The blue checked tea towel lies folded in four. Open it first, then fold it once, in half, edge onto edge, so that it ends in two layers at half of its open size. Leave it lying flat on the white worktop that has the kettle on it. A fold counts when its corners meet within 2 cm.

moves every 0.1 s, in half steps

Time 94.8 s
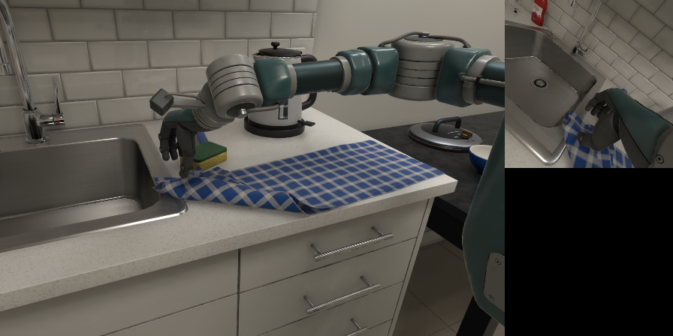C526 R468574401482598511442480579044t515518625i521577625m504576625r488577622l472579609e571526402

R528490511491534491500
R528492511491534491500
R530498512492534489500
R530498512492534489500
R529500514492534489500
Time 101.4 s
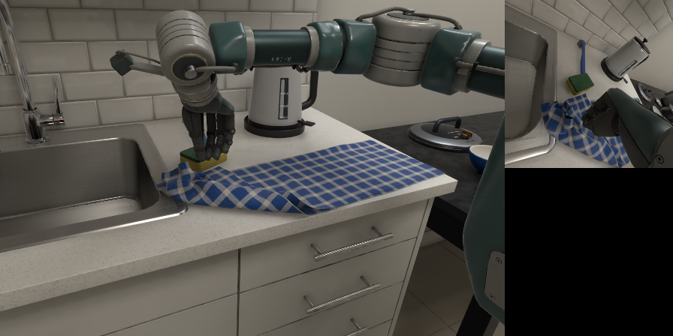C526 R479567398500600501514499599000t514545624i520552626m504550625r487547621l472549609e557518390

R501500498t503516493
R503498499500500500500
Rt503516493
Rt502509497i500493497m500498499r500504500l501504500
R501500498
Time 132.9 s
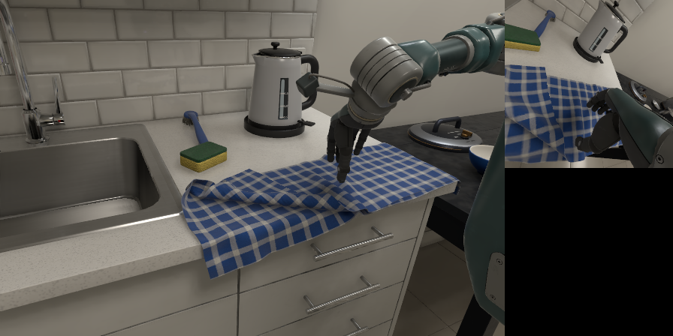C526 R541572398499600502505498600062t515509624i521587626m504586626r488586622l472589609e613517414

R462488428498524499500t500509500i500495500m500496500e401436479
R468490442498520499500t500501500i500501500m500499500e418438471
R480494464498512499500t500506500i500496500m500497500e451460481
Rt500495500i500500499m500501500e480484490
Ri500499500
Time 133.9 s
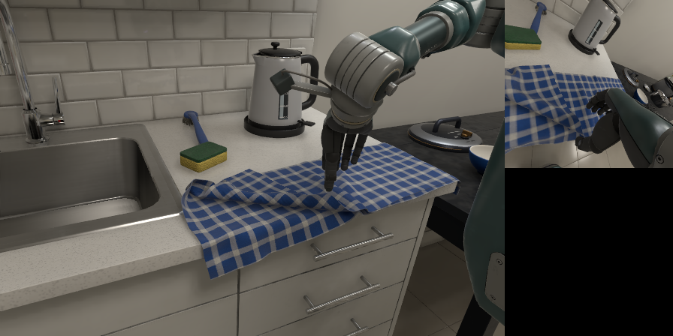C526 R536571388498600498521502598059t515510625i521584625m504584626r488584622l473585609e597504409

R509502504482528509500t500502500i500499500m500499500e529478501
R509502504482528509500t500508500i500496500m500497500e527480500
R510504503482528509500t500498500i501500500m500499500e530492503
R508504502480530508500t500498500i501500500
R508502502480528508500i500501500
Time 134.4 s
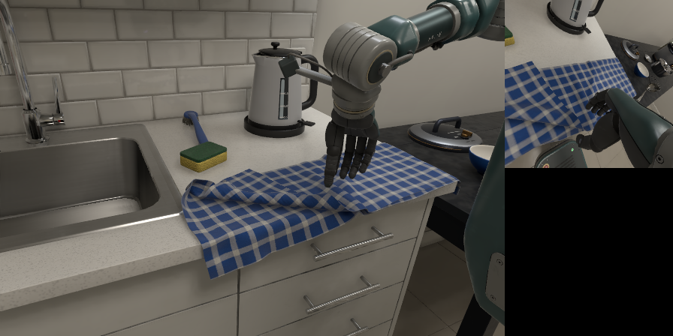C526 R538572389489598485542518589053t515513625i522581625m504582626r488582622l473584609e603501410

R509502504482528509500
R510504503482528509500
R510504503482528509500
R508504502480528508500
R508504502483526507500
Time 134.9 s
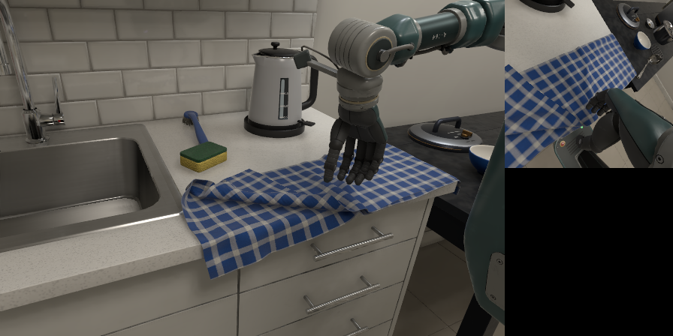C526 R540572390476593474560536572055t515512625i521582625m504582626r488582622l473584609e612506412

R504502500488518506500
hold
hold
R499500497
hold
hold
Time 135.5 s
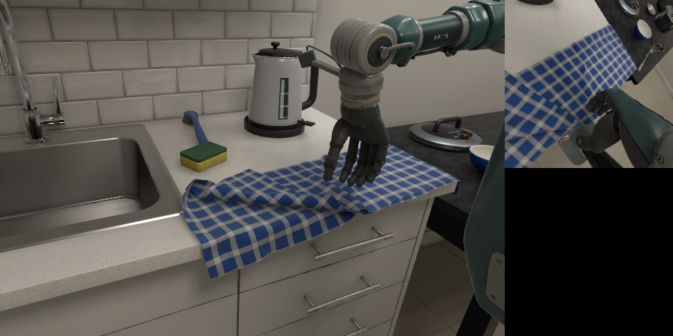C526 R541573390471591471564541565055t515512625i521582625m504582626r488582622l473584609e615507412

hold
hold
R500500496
hold
R499500497
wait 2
R491514496
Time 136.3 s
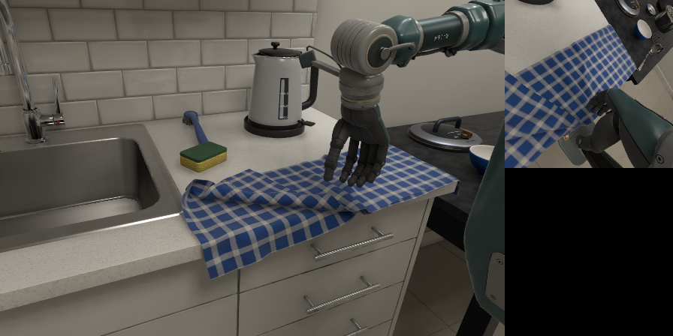C526 R541573390471591471564541565055t515512625i521582625m504582626r488582622l473584609e615508412

R483528494499502502500
R478536491499504502500
R478532491499504502500
R476528490499504502500
R472522489
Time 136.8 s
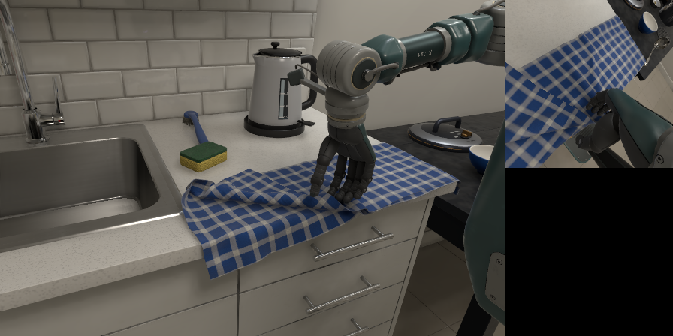C526 R535581389469590471566543562055t515512625i521582625m504582626r488582622l473584609e609512413

R465514485
R461506483
R461500490
R462500500
R463500511
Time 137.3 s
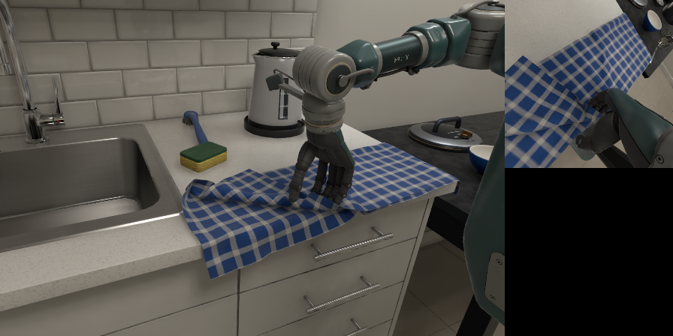C526 R526582388469591471566543562055t515512625i521582625m504582626r488582622l473584609e600514412

R467500517
R467500522
R467500522500500500500
R468500520
R472500517
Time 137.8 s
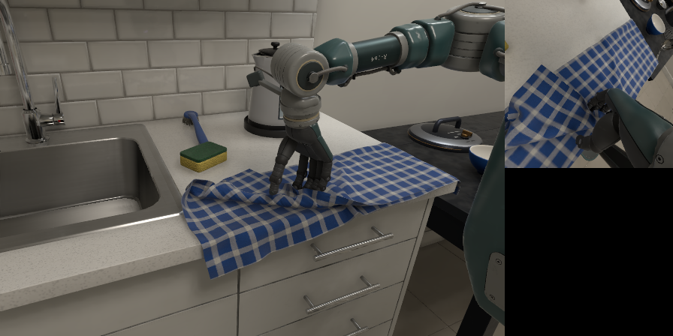C526 R518582394469591471566543562055t515512625i521582625m504582626r488582622l473584609e595515411

R482500509
R492498503
hold
hold
hold
R490500511
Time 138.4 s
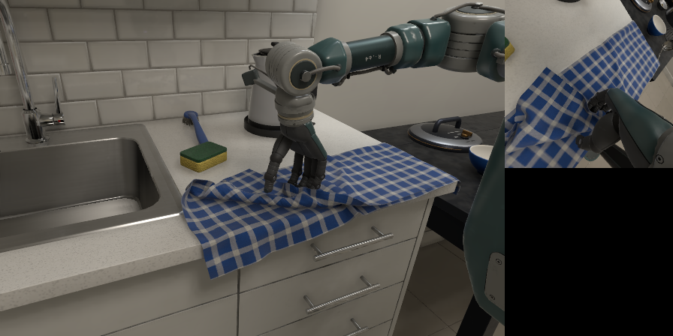C526 R516582395469591471566543562055t515512625i521582625m504582626r488582622l472584609e593515411

R481500522
R473500527
R472500526
R473500529
R473500529
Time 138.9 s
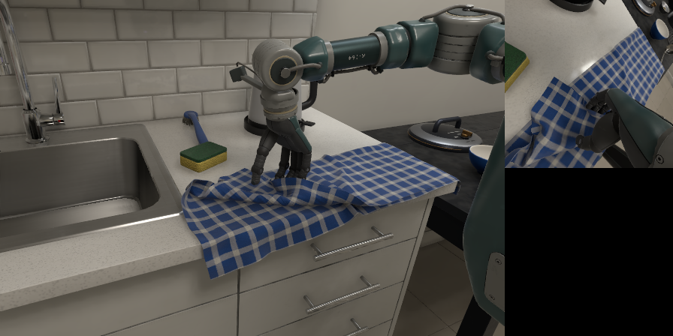C526 R510582403469591471566542563055t515512625i521582625m504582626r488582622l472584609e589516410

R472500526
R470500525
R471500524500500500500
R471500524
R473500524
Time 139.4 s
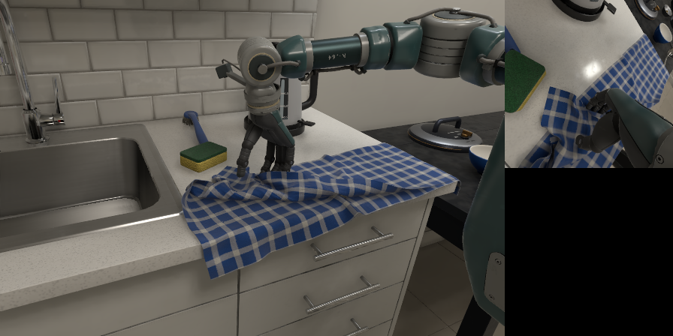C526 R503583410469591471566542563055t515512625i521582625m504582626r488582622l472584609e583517408

R474500521
R483498512
hold
hold
hold
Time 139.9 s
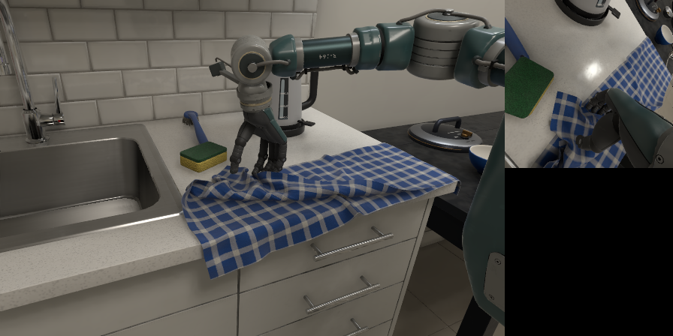C526 R500582413469591471566542563055t515512625i521582625m504582626r488582622l472584609e580518406

R501500498
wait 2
R502500501496500505500t500502500i500498500m500497500r500498500l500496500
R505498503492500507500t500505500i500495500m500495500r500495500l500494500
R506498505491502509500m500495500l500493500
R507498503491500509500t500504500i500495500m500494500r500495500l500493500
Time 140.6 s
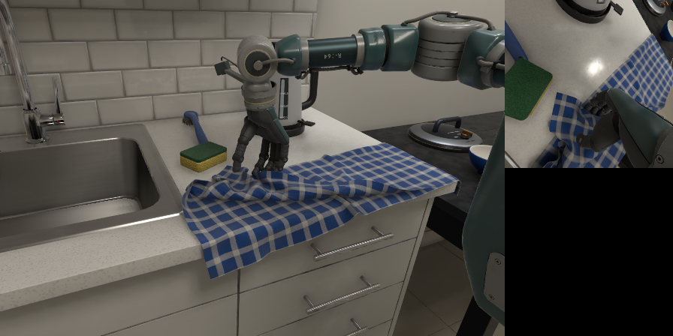C526 R501582414465588468564547560048t515515625i521578625m504578626r488578622l472579609e583519408

R505500503490500511500t500504500i500495500m500494500r500495500l500494500
R505502503491500509500t500504500i500495500m500494500r500494500l500494500
R504502502495500506500t500504500i500495500m500494500r500494500l500494500
R502502501t500505500i500495500m500494500r500494500l500495500
R501502498t500505500i500495500m500494500r500494500l500495500
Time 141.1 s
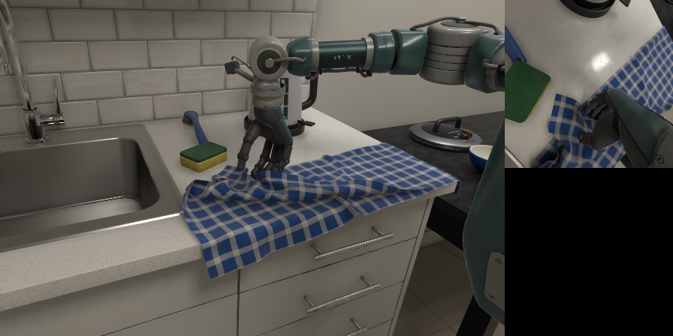C526 R502583415460584463560555558034t515521625i521570626m504569626r488570622l472569609e588521410

R503502499t500505500i500494500m500494500r500494500l500495500
R503502499t500505500i500494500m500494500r500494500l500495500e500498500
R502502501t500506500i500494500m500494500r500494500l500496500e498496499
R502502501t500506500i500494500m500494500r500494499l500495500
R502502501t500506500i500494500m500494500r500494499l500496500
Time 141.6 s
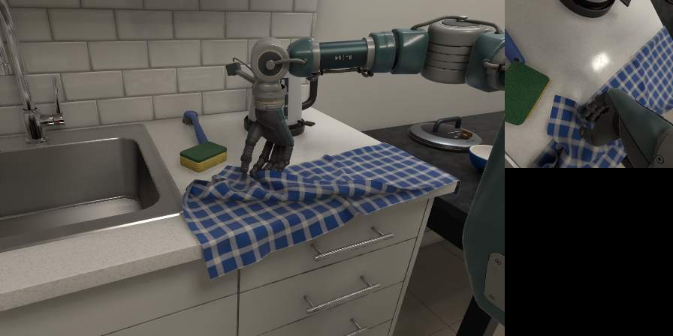C526 R503583415460584463560555558017t515529625i521562626m504560626r488561622l472562609e588520410

R503502499t500506500i500494500m500494500r500494500l500496500
R503502499t500506500i500494500m500494500l500495500
R503502499t499506500i500494500m500494500r500496500
R502502501t499506499i500494499m500494499r500495500l501495500
R500504500t500506499i500493499m500494499r500495500l501495500
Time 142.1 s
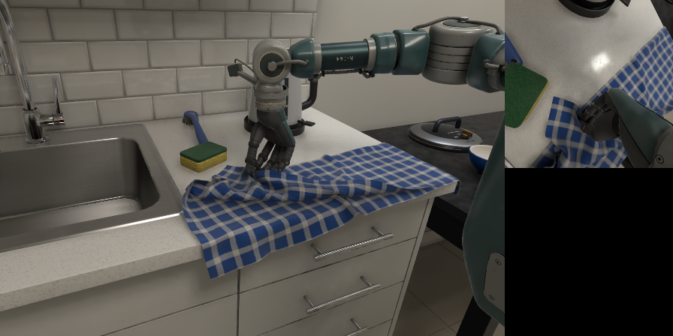C526 R503584416460584463560555558000t515538625i521553626m504551626r488553622l472555609e589520410

R500502500t500506500i500494499r500495500l500495500
Rr500495500l500495500
Rt500507499
Rt500508499
Rt501510496i499496498m501496498
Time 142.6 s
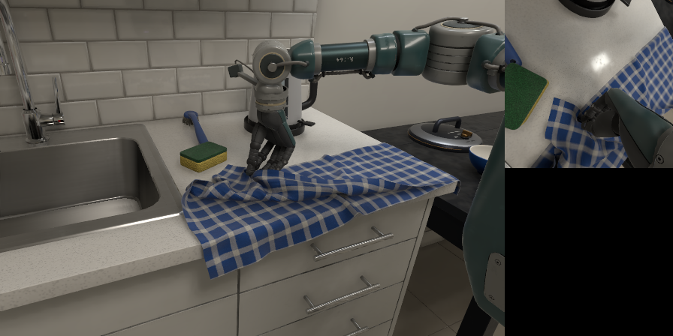C526 R504584416460584463560555558000t515540626i521550625m503549626r488547622l472549609e589521410

Rt502516494i499492497m501494497
Rt502521491i499489496m501492496
hold
hold
Rt502518493
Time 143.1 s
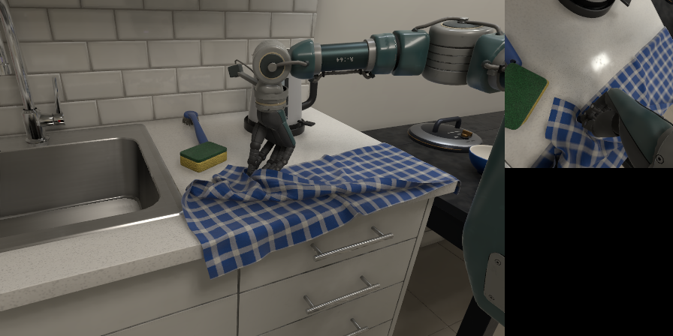C526 R504584416460584463560555558000t515544624i523550626m504548626r488547622l472549609e589521410

hold
hold
hold
hold
hold
